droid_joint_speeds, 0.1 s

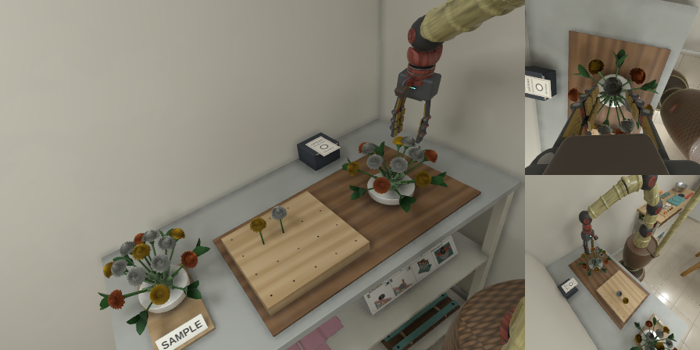R joints 5 3 23 93 5 56 51, 589 -34 213, 10 6 -99, -86 -50 -11, 55. Torso joints 118. Base. Camera -161 455 761, 81 -5 -59, -21 -96 -20

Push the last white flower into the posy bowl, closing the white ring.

[-0.37, -0.14, -0.02, 0.08, -0.15, 0.02, 0.40, 0.59, 0.000, 0.000, 0.000, 0.00]
